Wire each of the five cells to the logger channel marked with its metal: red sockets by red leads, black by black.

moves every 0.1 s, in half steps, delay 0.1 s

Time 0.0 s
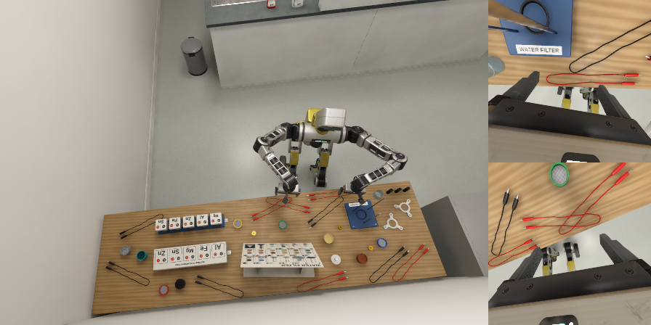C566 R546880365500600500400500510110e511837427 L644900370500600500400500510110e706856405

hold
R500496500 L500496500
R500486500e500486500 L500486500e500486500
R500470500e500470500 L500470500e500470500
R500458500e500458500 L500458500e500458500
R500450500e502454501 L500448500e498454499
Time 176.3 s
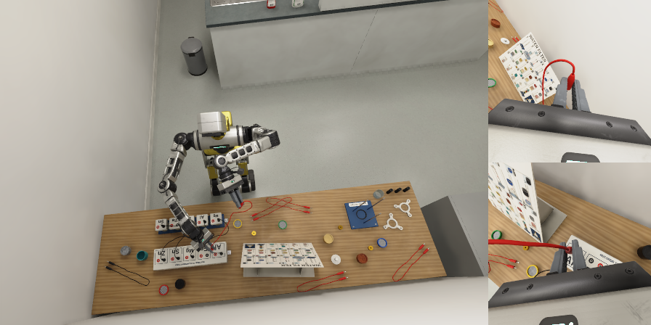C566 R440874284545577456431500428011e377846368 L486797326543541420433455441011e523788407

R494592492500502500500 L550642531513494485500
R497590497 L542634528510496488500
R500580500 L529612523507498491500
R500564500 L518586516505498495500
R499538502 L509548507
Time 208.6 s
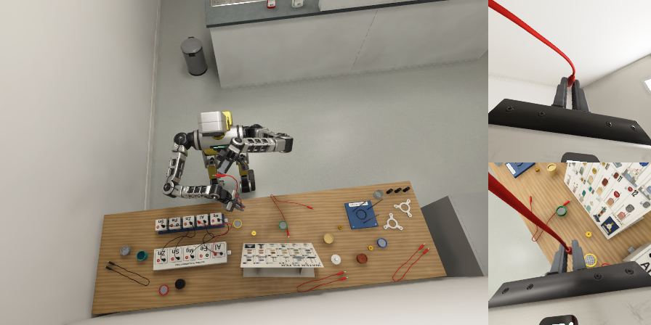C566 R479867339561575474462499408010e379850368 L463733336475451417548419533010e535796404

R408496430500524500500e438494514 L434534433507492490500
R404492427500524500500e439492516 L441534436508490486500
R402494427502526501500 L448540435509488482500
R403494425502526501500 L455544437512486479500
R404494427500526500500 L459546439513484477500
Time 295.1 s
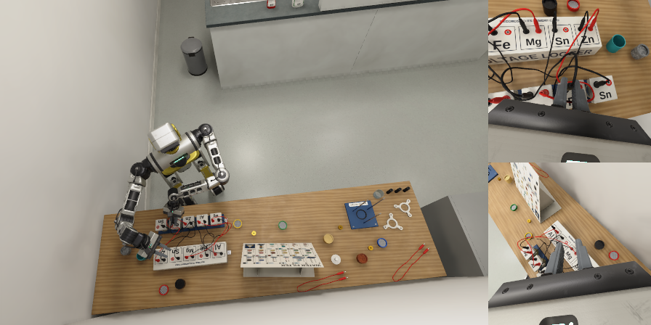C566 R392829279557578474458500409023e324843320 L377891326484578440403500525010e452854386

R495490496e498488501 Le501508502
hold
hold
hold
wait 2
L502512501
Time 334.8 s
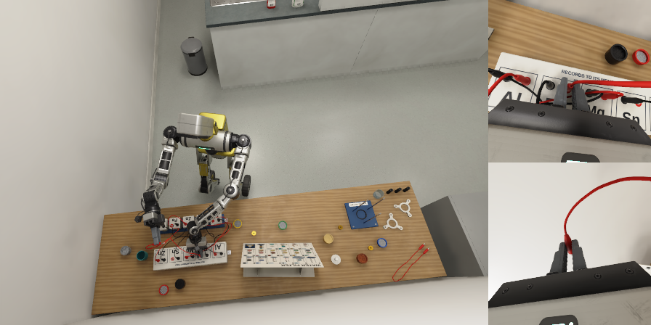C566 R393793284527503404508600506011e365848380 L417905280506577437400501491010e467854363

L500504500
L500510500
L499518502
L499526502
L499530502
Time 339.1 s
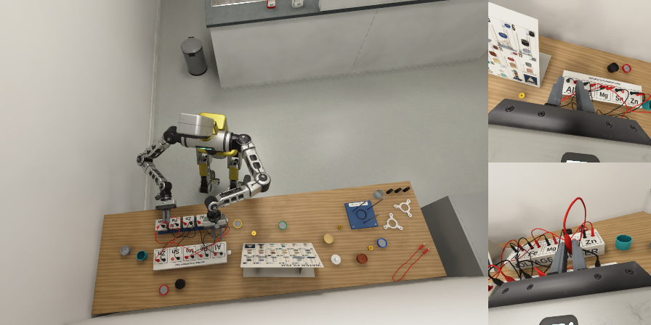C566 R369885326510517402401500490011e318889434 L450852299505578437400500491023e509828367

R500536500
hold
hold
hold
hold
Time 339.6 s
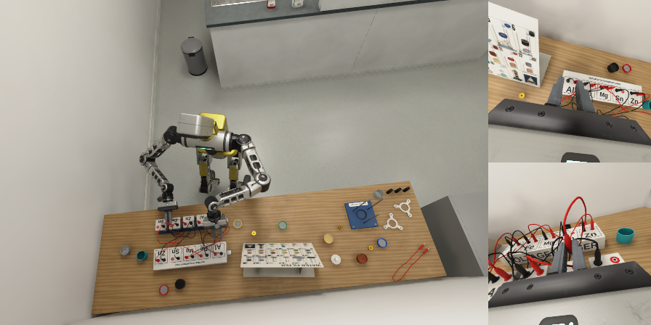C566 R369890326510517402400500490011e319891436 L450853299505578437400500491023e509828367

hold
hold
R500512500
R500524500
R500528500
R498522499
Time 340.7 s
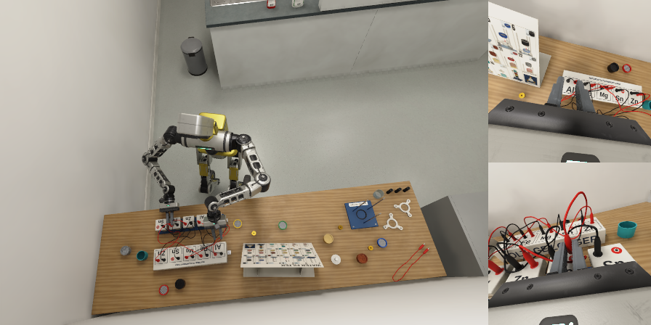C566 R369897326510517402401500490011e322895438 L450853299505578437400500491023e509828367

R500508500502500501500
hold
hold
R501506498
R501510498
R501518498
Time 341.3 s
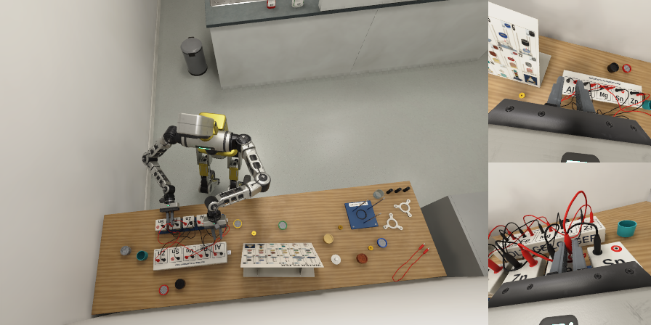C566 R369898326510517402400500490011e322895439 L450852299505578437400500491023e509828367

R500528500
R500534500
R500534500
R500534500
hold
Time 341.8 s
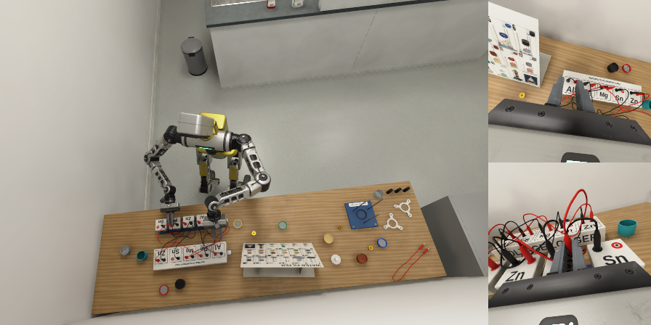C566 R369900326510514401401499490011e324897441 L450852300505577437400500491023e509828367

hold
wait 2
R500534500
R500538500e499498498
hold
hold
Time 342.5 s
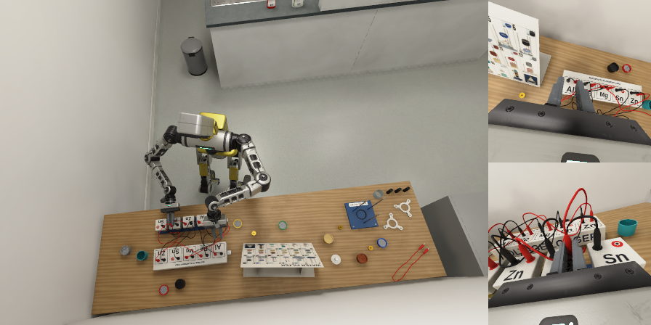C566 R369901326510514401401499490011e324897440 L450852299505577437400500491023e509828367

hold
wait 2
R500516500
R500504500508500500512
R500502500
R500496500
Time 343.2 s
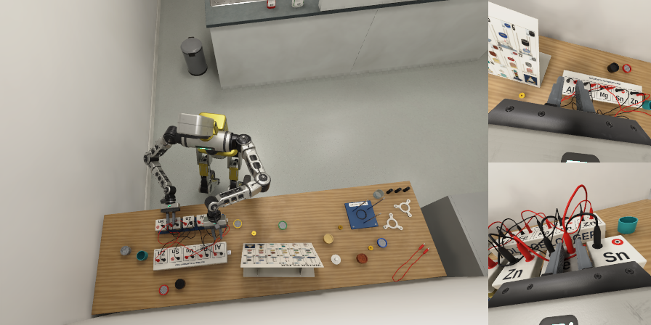C566 R369901326510517402400500490023e323896440 L450853299505578437400500491023e509828367

hold
R499498504
R498492522
R494480542
R495454540
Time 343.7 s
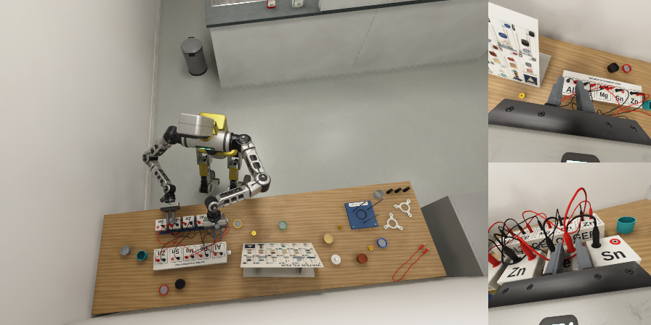C566 R369899331510518402401500490023e321894443 L450852299505578437400500491023e509828367

R497428524
R497402510e466450474
R492386500e465442463
R481380495e467434464
R467380491
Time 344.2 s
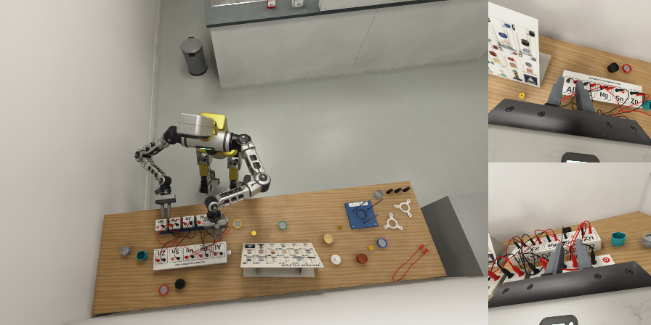C566 R366874334510518402400500490023e312881437 L450853299505578437400500491023e509828367

R452382486
R440386483
R435388481
R433388481
R433390481
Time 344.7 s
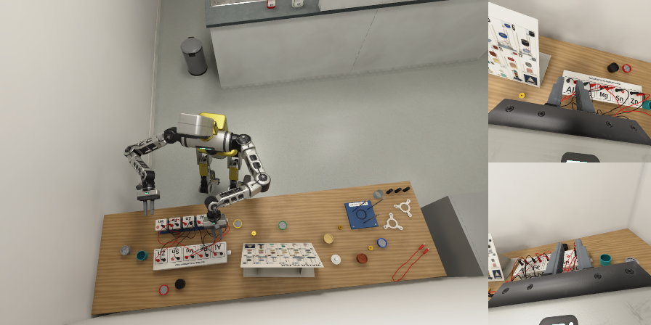C566 R351843329510517402400499490023e305863435 L450853299505578437400500491023e509828367

R436396482
R450416486
R463440490
R481470495
R494490498
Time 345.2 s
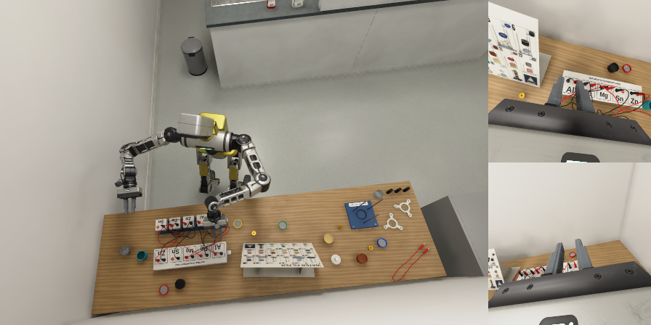C566 R339823326510518402401500490023e304855432 L450853299505578437400500491023e509828367

hold
hold
B500500498
B500500493
B500500486
B500500479
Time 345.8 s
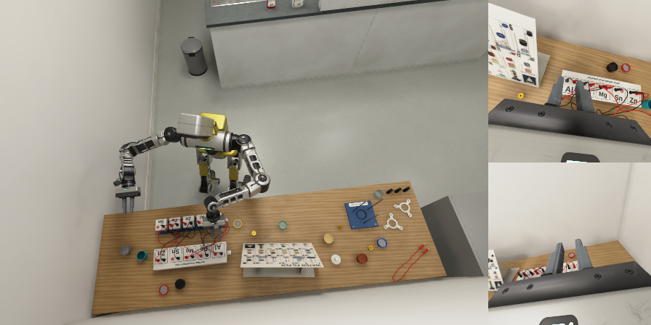C566 R337823328508517402400500492023e304855434 L447853299504578437400500493023e507828365

R498500499 L498500499 B500500472
R498500501 B500500464
R498500501 B500500457
L498500501 B500500451
B500500446
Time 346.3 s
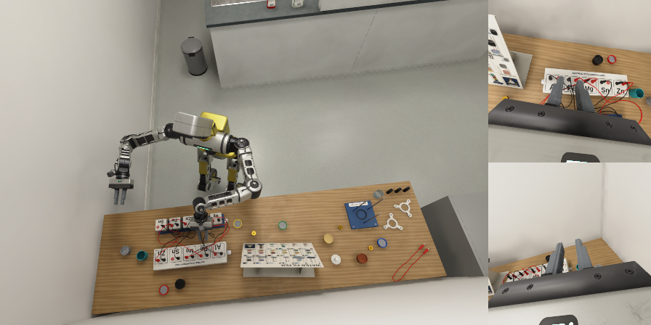C566 R319823343494517402400500506023e302855452 L425853298495578437400500507023e494828355

B500500440
R498500501 B500500434
R498500501500502500500 B500500429
L498500499 B500500426
B500500423
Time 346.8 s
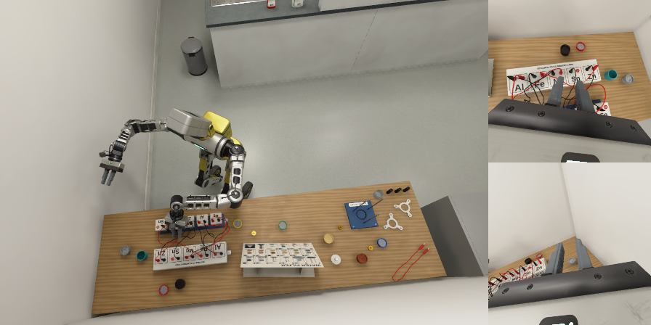C566 R295823374470517406405500531023e305855484 L386853305480578440405500531023e467828343

B500500420
B500500417
B500500415
B500500414
B500500413
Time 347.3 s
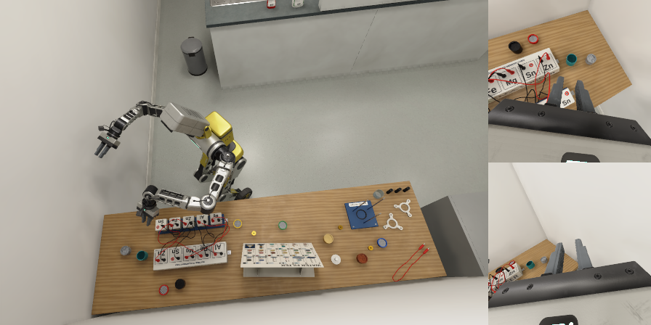C566 R276823419443517420419500558023e319855521 L342853326463578449419500559023e431828338

B500500414
B500500415
B500500417
B500500419
B500500421
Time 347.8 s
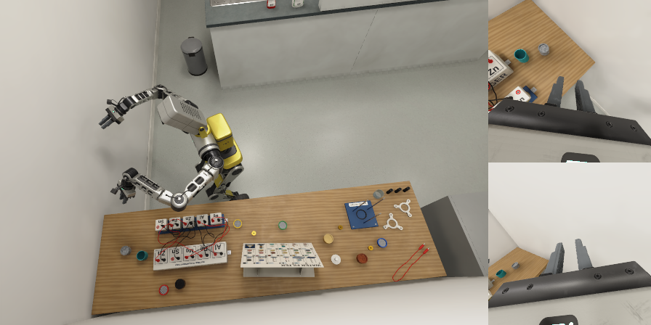C566 R272823469421517442441500580023e345855553 L306853360449578463441500581023e394828344

B500500424
B500500429
B500500434
B500500438
B500500444
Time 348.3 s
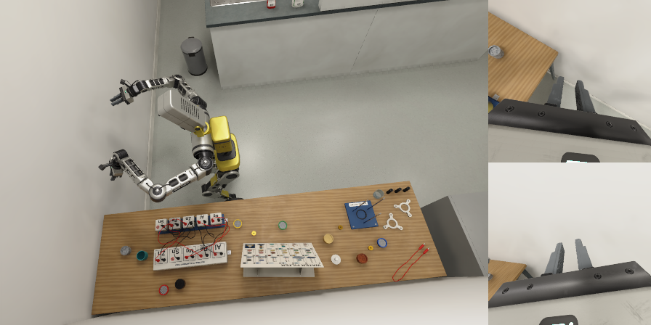C566 R281823509408517464463500593023e372855572 L285853395441578477464500593023e366828357

B500500450
R501500498 L502500499 B500500456
B500500462
R499500498 L501500498 B500500470
B500500477
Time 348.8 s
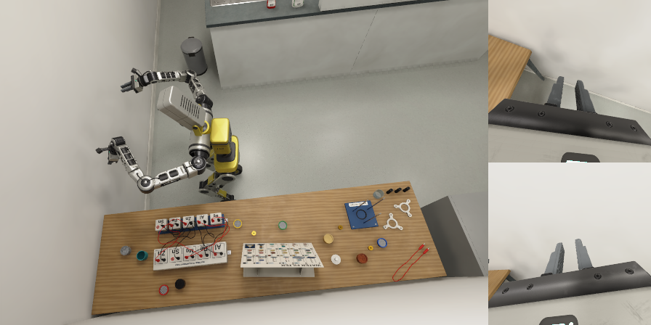C566 R291823532404517479478500598023e391855580 L278853418438578487479500598023e352828368

B500500484
R499500498 L501500498 B500500491
B499500498
L501500498 B495500500
B489500500
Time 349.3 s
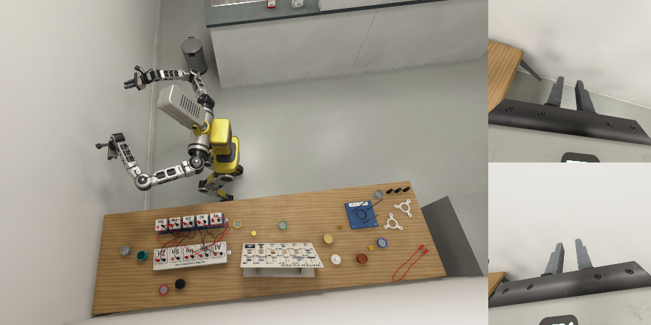C566 R293823536403518481481500598023e395855580 L277853422438578488482500598023e350828371

B482500500
R504498501500498500500 B476500500
B470500500
B464500500
B459500500
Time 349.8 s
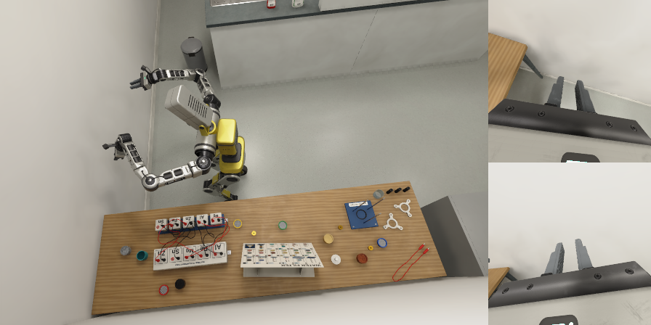C566 R307823535404518481480500598023e409855580 L291853422438578489482500598023e364828370

B454500499
B450500499
B445500500
B441500500
B437500500
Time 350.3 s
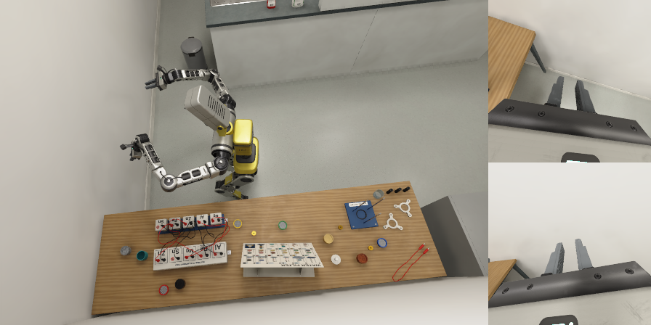C566 R335823533403518481480500598023e436855578 L318853420438578489482500598023e391828368

B434500500
B432500500
B429500499
B427500499
B426500499
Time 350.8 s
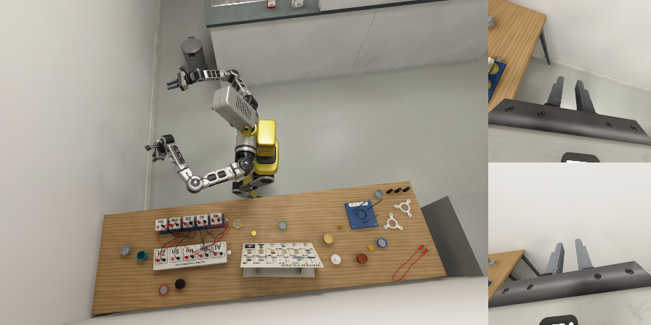C566 R372823531403518481481500598023e473855575 L355853418438578489482500598023e428828365

B425500500
B425500500
B425500500
B425500499
B426500499
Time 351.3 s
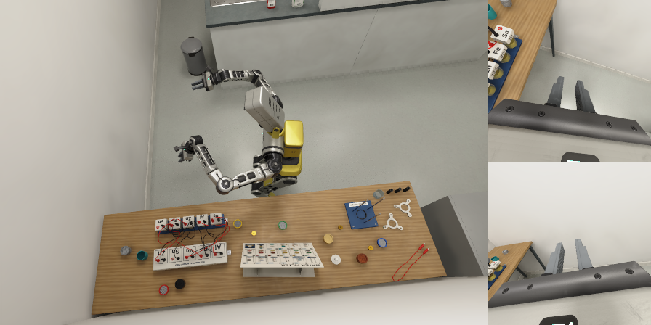C566 R412823528403518481481500598023e513855572 L395853415438578489482500598023e467828362

B428500500
B431500500
B434500500
B437500499
B440500500
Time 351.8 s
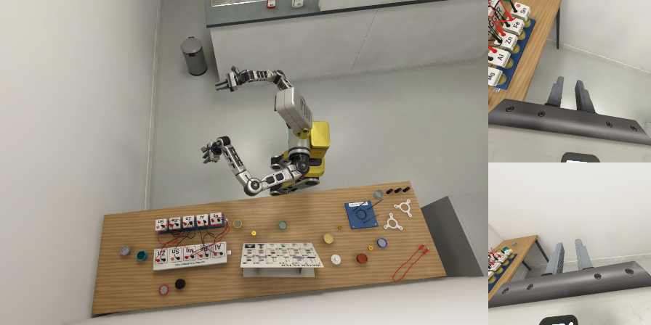C566 R448823526403517481481500598023e550855570 L431853412438578489482500598023e504828360

B443500500
B448500500
B453500499
B458500500
B463500500
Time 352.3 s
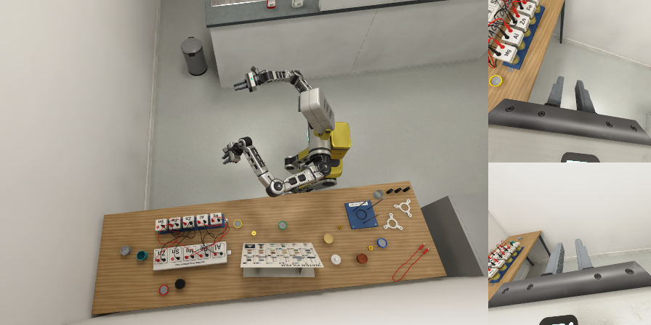C566 R475823524403518481481500598023e577855568 L458853410438578489482500598023e530828358

B468500500
B474500500
B480500500
B487500500
B493500500
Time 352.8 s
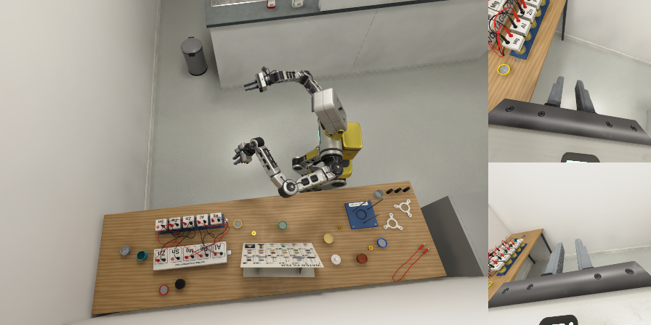C566 R488823523403517481481500598023e589855567 L471852409438577489482500598023e543828357

B498500501
B500500506
B500500515
B500500524
R499500498 L501500496 B499500532
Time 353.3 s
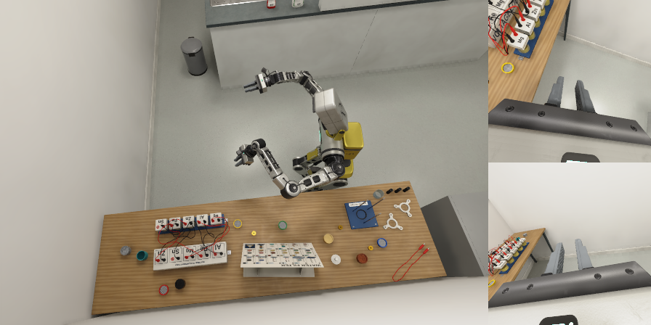C566 R485823517404518478477500597023e585855565 L473853403438578486479500598023e547828354

B499500540
B500500547
R501498498 L501500498500498500500 B500500554
B500500561
B500500567
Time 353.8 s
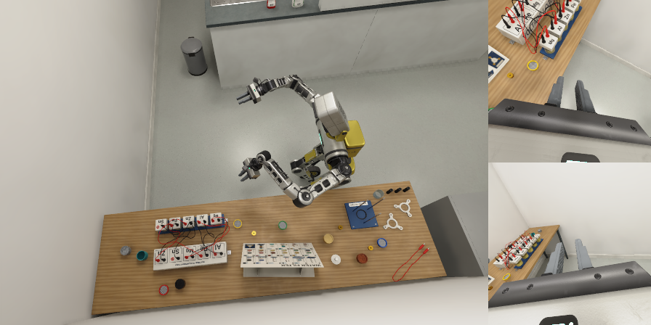C566 R474823490410518461460500592023e563855555 L482853376442578475460500592023e565828341

B500500571
B500500575
R501500498 B500500579
R501500498 B500500582
L501500498 B500500584
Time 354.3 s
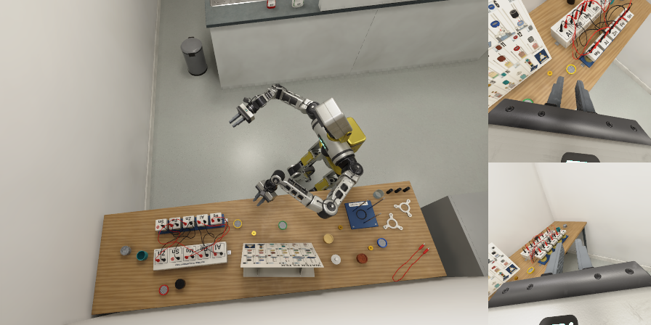C566 R467823445424518437436500577023e534855533 L507853338451578460436500577023e595828327

B500500585
B500500585
B500500583
B500500582
B500500579
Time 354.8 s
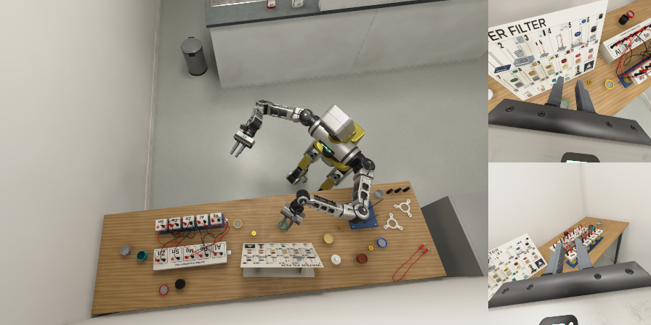C566 R473823396447518417415500553023e510855500 L545853306466578447416500554023e632828323

B500500576
B500500571
B500500567
R499500502 L499500502 B500500561
B500500555
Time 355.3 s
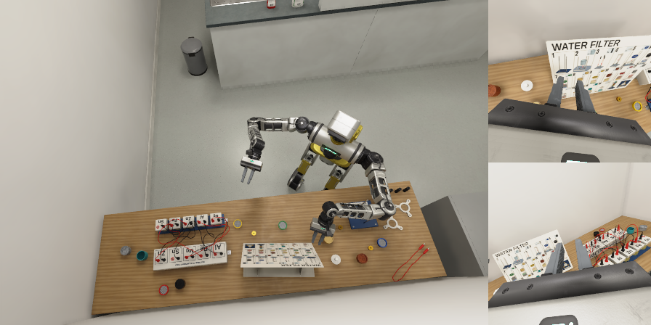C566 R490823358470518406405500530023e499855469 L582853290481578440405500531023e663828329

L498500501 B500500548
R499500502 B500500540
B500500532
R498500501 B500500524
R498500501 L498500499 B500500516
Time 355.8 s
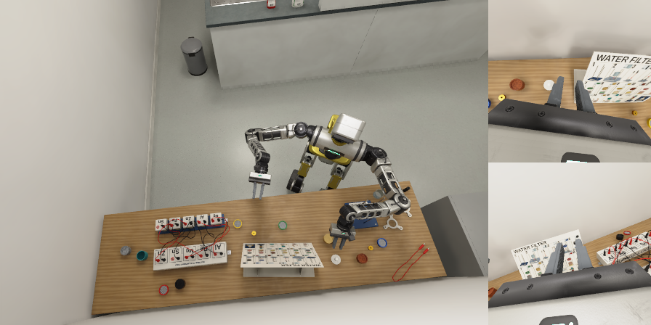C566 R503823340484518403401500516023e497855451 L604853285489578438401500517023e678828335

R497500503 L496500501 B500500507
hold
hold
hold
hold
L535508502507504496500
